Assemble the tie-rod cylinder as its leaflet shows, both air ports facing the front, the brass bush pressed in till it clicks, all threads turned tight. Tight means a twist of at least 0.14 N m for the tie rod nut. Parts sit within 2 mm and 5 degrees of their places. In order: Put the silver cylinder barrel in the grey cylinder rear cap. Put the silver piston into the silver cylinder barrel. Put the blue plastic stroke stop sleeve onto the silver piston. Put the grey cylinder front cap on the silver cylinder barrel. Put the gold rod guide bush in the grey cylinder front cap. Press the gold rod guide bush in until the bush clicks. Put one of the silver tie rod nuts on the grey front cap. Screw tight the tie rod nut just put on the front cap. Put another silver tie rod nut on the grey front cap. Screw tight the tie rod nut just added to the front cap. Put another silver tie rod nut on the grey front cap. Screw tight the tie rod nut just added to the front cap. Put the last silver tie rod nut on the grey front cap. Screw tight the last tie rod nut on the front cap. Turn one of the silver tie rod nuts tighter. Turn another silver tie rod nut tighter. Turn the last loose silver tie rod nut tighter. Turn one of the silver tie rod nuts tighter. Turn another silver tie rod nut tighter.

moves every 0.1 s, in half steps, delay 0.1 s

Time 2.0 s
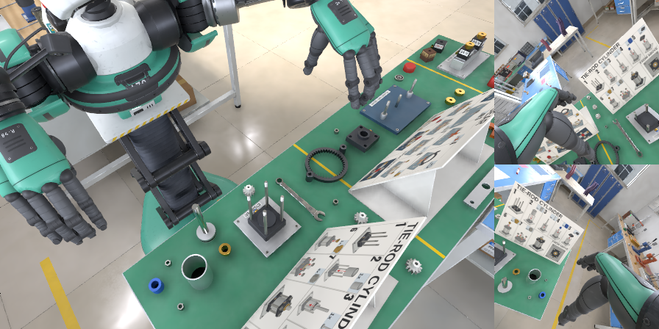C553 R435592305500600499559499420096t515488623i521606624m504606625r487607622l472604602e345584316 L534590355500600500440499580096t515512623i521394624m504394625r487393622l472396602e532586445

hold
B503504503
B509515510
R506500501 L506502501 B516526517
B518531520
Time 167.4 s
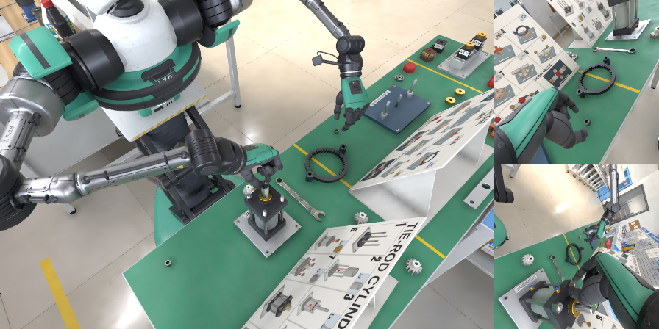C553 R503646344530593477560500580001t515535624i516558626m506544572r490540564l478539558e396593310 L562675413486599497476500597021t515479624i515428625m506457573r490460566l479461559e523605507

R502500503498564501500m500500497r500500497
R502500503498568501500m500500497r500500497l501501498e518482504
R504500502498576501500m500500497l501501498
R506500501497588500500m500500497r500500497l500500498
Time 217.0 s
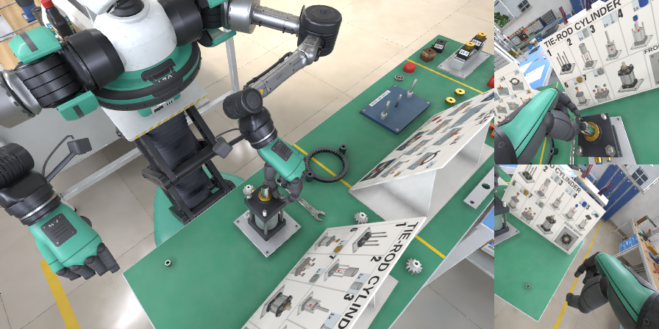C553 R429631296500600500570500429021t515521624i515572625m506543574r490540566l479539559e331600337 L511647334494599487413501550004t515465625i515436625m506457574r490460566l479461559e540605424

Lt501491496i501511497m500500497r500500497l500500498
L503500500501502502500t502488496i502513496l501500497
L503498500500516500500t501493498i501506498m500500497r500500497
L503498498500536500500t500496499i500503499m500500497r500500497l501499497
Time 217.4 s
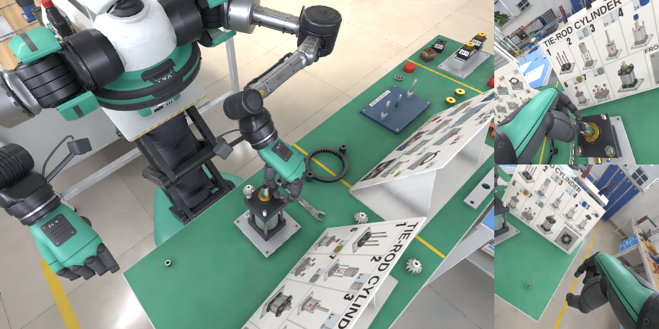C553 R429631296500600500570500429021t515521624i515572625m506543574r490540566l479539559e331600337 L511648334493599488416500554001t515465624i516440624m506457571r490460563l479461557e540605425

L503500498500570500500t500494498i500504499m500500497e520492555
L503500498502598499500t501491498i501505499m500500497r500500497l500500498
L504498499500606500500t501490497i501506498m500500497r500499497l500500498e517490557
L505500496498602501500t500489497i501507498m500500497l500500498
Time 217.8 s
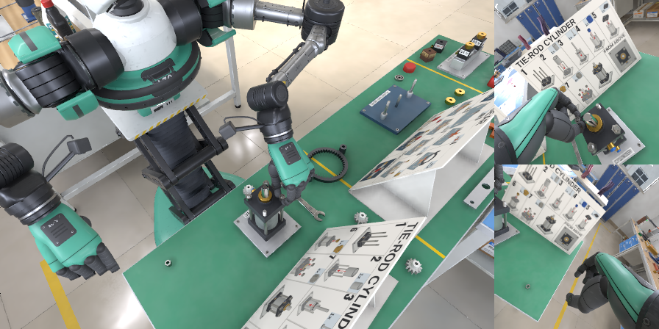C553 R429631296500600500570500429021t515521624i515572625m506543574r490540566l479539559e331600337 L511648334487599496463499593001t516464624i516441625m506456567r490460559l479461554e544604436

L504498495498596501500t499488496i501509497m500500497r500499498l500499498
L504498495497594500500m500500497r500499498
L502498493498594501500t499487495m500499498l500499499
L502498493498600501500l500499499e483514446
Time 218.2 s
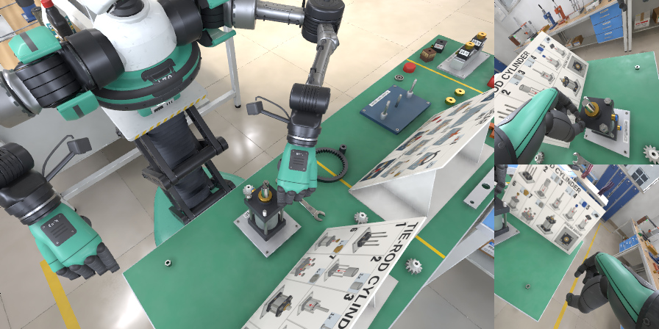C553 R429630296500600500570500429021t515521624i515572625m506543574r490540566l479539559e331600337 L512648334488599506541499591001t517465624i516442624m506456564r490459557l479460552e543606435

L500498493498602501500m500499499r499499499
L498498494498594501500l500499499
L498498494498580501500
L498498494500550500500
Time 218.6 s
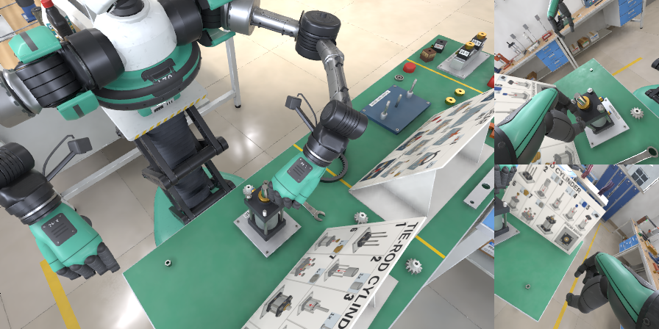C553 R429630296500600500570500429021t515521624i515572625m506543574r490540566l479539559e331600337 L512648334493599511584500554001t518464624i516441624m506455563r490458556l478459551e537608420

L498496497500520500500
Lt496487496r500499499
hold
Lt497490497i501507498r500499500
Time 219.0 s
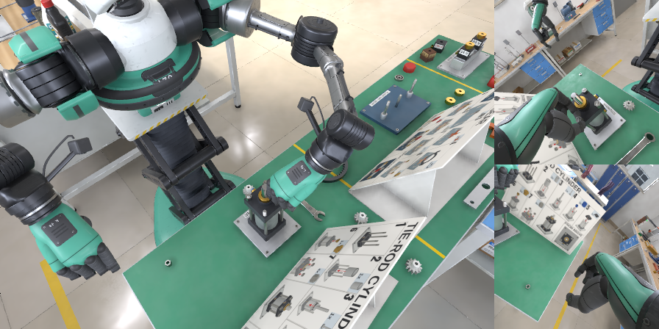C553 R429630296500600500571500429021t515521624i515572625m506543574r490540566l479539559e331600337 L512648334493599512589500546001t517465624i516441624m506455563r490457556l478458551e536608418

L500496497500490500500t500496499i501503499r500500501
L503496498500474500500t501500500i500499500
L504498499500440500500t501501500i500499500r500501500e529494556
L501498502500408500500t500502500i499498500
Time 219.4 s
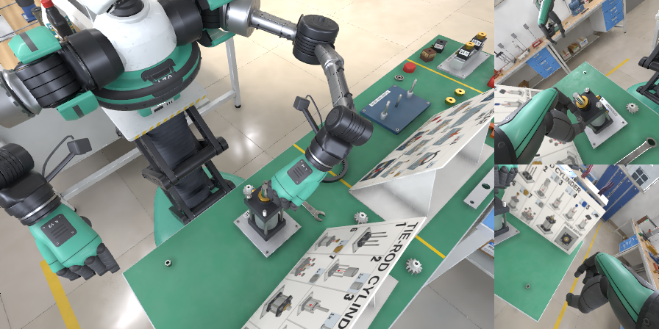C553 R429631296500600500570500429021t515521624i515572625m506543574r490540566l479539559e331600337 L512648333491599511576499565004t517466624i516440625m506455563r490457557l478458551e539607424

L499498506498400501500t500501499
L499498506497404500500
L498498504497406500500t501499499
L495498504498408501500t501500500m500500501l500500501e506492525
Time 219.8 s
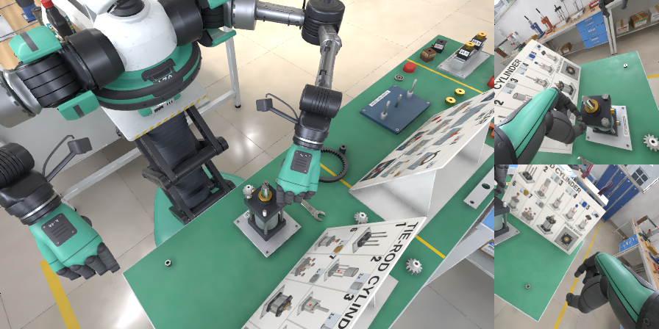C553 R429630296500600500570500429021t515521624i515572625m506543574r490540566l479539559e331600337 L512647334487599501506500600005t517467623i515439625m506455563r490458556l478458551e544604438

L497498502498408501500t499502500m500501505r500501504l500501504e498520504
L497500502498402501500t498503501i500499501m500501504l500501503
L497500502498396501500i500498501m500501508r500501507l501502505
L497500502500400500500l500500503
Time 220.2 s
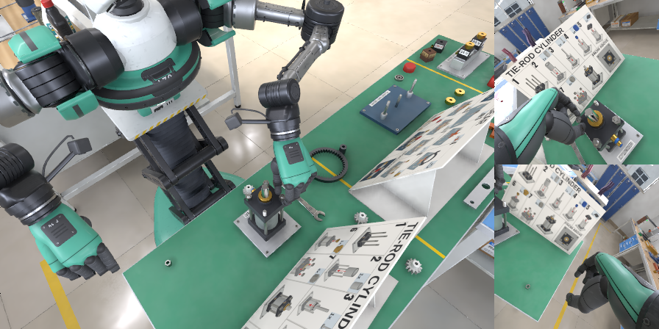C553 R429631296500600500570500429021t515521624i515572625m506543574r490540566l479539559e331599337 L512647334489599490438501578008t516470624i515437626m507457569r490459562l478460555e543607435

L496500501500412500500r500501504l500500503
L497500500502446499500t499500500m500500502r500500502l500500502
L498500501503480500500m500500502r500500502
L500502503503496500500
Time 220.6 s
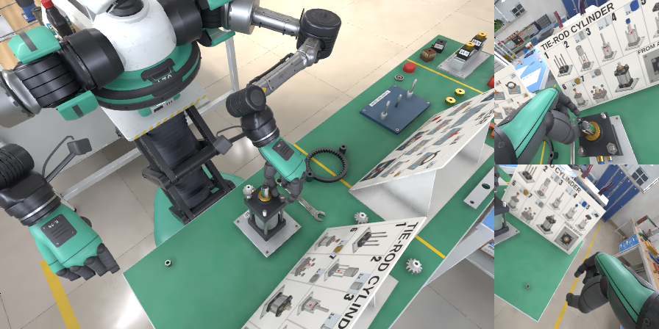C553 R429631296500600500571500429021t515521624i515572625m506543574r490540566l479539559e331599337 L511647334492599487416501554008t514469624i516436626m507457573r490460565l478460558e540608426

Lt502501500l501500501
hold
L499500498
Ll500501501
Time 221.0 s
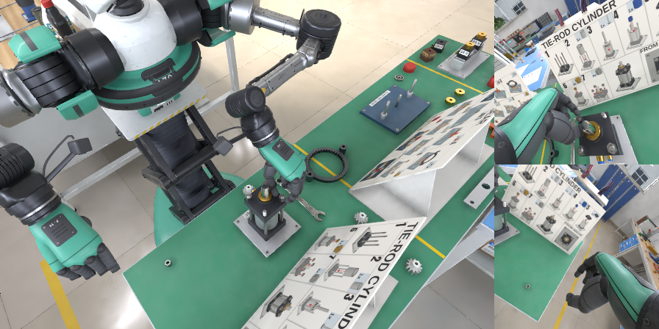C553 R429631296500600500571500429021t515521624i515572625m506543574r490540566l479539559e331599337 L511647334493599488416500554008t514470624i516436626m507457573r490460566l479460559e540608426

hold
L498500501500498500500t502499501i500503500m500500501
L498500501500494500500t501496501i500506500
L499502498500490500500
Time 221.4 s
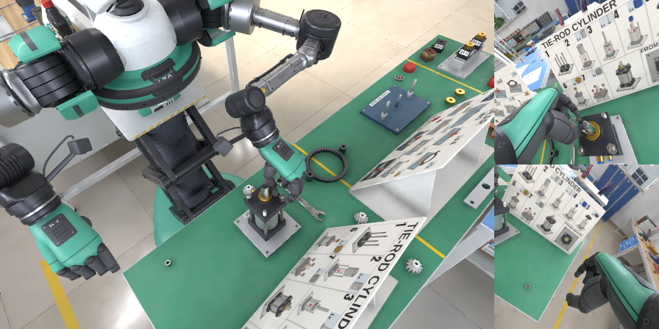C553 R429631296500600500570500429021t515521624i515572625m506543574r490540566l479539559e331599337 L511647334493599487414500552005t514467625i515439626m507457574r490460566l478461559e539608425

L500502497500492500500t501495500i500501500
Lt500494499
Lt500498499i500502499
L503500500500502500500t501494498i502510497m500500499
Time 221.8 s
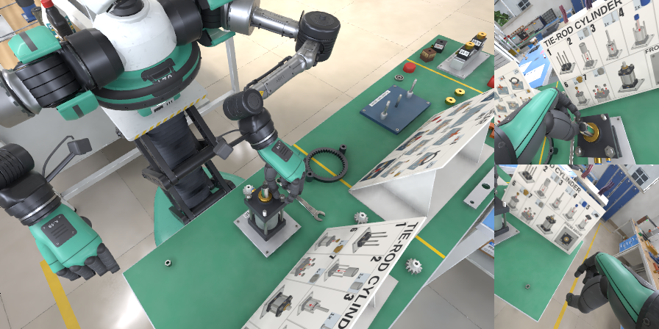C553 R429631296500600500570500429021t515521624i515572625m506543574r490540566l479539559e331599337 L511648334493599487413500550002t515464625i515439626m507457574r490460566l478461559e539609424

L503500500500516500500t501490497i502515496m500500497r500500497l501499498
L502498499500534500500t502485495i503517494e513492528
L502498499502566499500m500500497r500500497l501499497
L503500498502596499500m500500497r500500497l501500498
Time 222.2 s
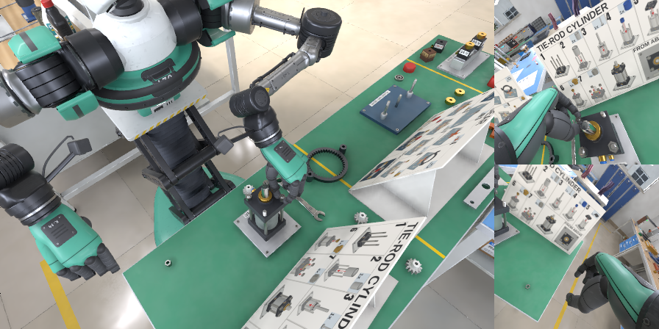C553 R429631296500600500571500429021t515521624i515572625m506543574r490540566l479539559e331599337 L512648334490599492437500578000t515465624i516442625m507457571r490460563l479460557e542608430

L503498498500604500500i502514495m500500497l500500498
L502498496498600501500m500500497r500500497l500500498e513486538
L502498496498598501500
L502498496498596501500m500500497r500499497l500499498
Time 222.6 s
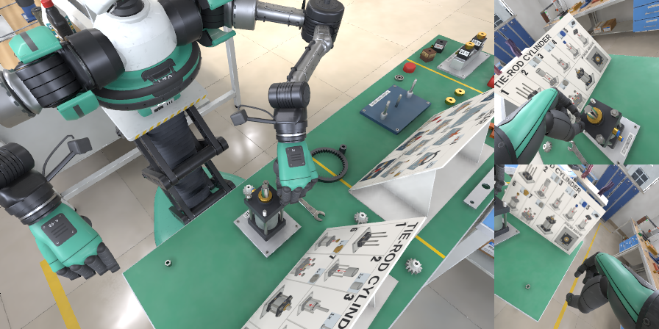C553 R429631296500600500570500429021t515521624i515572625m506543574r490540566l479539559e331600337 L512648334487599502506499600001t516465625i516442625m507456568r490460560l479460555e544606438

L501498494498596501500
L501498494500600500500m500500497r500499497l500499498
L499498496500602500500
L499498496498594501500t499484494m500499497r500499498l500499498
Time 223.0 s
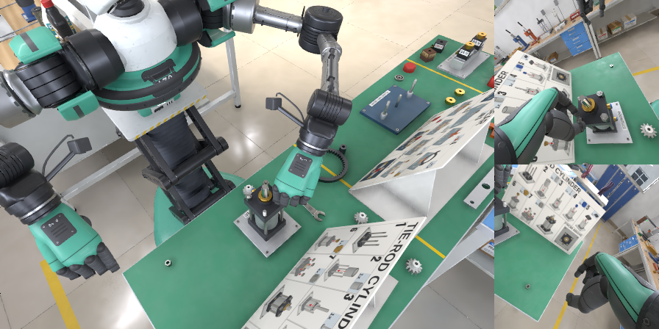C553 R429630296500600500570500429021t515521624i515572625m506543574r490540566l479539559e331600337 L512648333491599509565499576001t517465625i516443625m507456565r490459557l478459553e540609428

L498498497500580503500e466494426
L498498497501550502500
L499496498500520500500
hold
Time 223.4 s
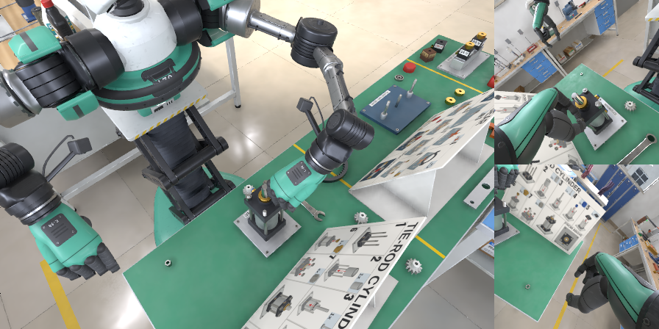C553 R429631296500600500571500429021t515521624i515572625m506543574r490540566l479539559e331600337 L512648333493599511589501546001t517465624i516443625m507455563r490458556l478458551e536609418

hold
L502496499502488499500t498488496i502511496r500499500
L503496500502470499500t499495499i501504499
L504496499500436500500t500501500i500499500r500501500
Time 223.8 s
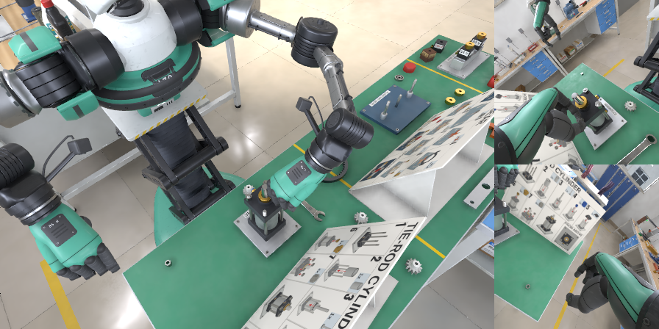C553 R429631296500600500570500429021t515521624i515572625m506543574r490540566l479539559e331600337 L512648333492599511581500559002t516466625i516442626m507455563r490457556l478458551e537609420

L504496502500406500500t501501500r500501500e536494583
L501498504498398501500t501501500i500498500
L499498506498402501500t501502500i500498500
L496498505500406503500t500504499i499497499
